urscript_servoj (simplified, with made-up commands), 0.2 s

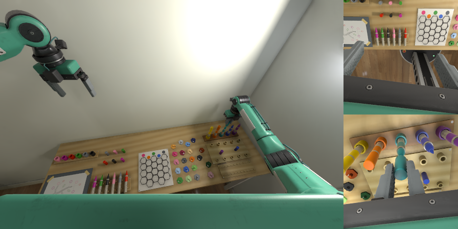R joints 36 31 -25 65 38 -92 -4, 664 -417 192, 0 0 -100, 17 -98 0, 19. L joints 119 67 -104 113 105 -98 45, 502 366 599, 0 0 -100, 0 -100 0, 110. Torso joints 923. Base. Head 0 49. Camera 134 1 902, 65 0 -76, 0 -100 0
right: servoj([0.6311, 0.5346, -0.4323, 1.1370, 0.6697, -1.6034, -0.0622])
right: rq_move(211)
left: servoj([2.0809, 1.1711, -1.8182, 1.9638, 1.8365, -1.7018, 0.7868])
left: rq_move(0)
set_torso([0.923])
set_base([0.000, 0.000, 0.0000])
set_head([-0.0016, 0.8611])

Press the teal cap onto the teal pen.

right: servoj([0.6305, 0.5346, -0.4318, 1.1372, 0.6698, -1.6020, -0.0627])
right: rq_move(234)
left: servoj([2.0803, 1.1707, -1.8185, 1.9625, 1.8363, -1.7014, 0.7859])
set_base([0.000, 0.000, 0.0003])
